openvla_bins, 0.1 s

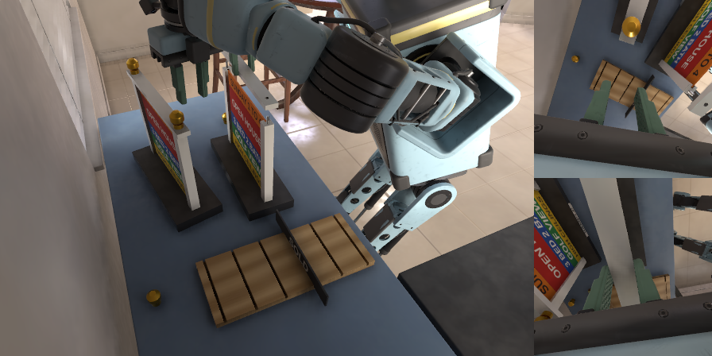R -56 -259 865, 1 71 70, 92 -28 28, 29. L -136 -155 668, -5 72 69, 78 -40 48, 33. Base. Camera 761, 0 -72 -70

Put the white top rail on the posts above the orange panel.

128 132 131 127 127 129 0 128 128 128 128 128 128 76 128 128 128
